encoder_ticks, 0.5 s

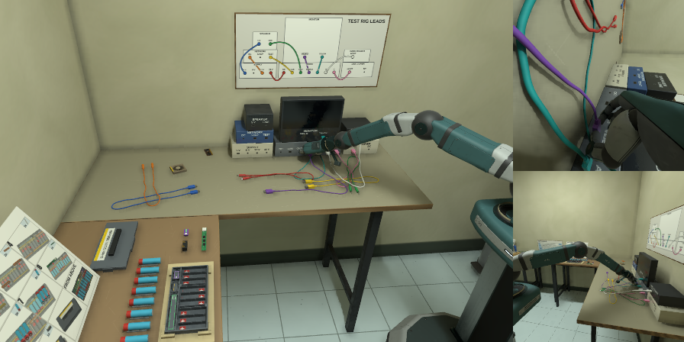R joints 56 71 54 -5 -61, 512 -696 845, -13 -74 -66, 98 -19 3, 7, tips 17 32 107, 18 62 108, 7 45 63. Torso joints 606. Base. Camera 947 757 1633, -11 -85 -51, -99 12 2
2680,2855,2667,1995,1353,7,17,32,107,18,62,108,7,45,63,606,0,0,2048

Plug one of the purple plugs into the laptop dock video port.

2679,2859,2664,1988,1353,0,19,50,98,22,45,98,7,45,64,606,0,0,2048
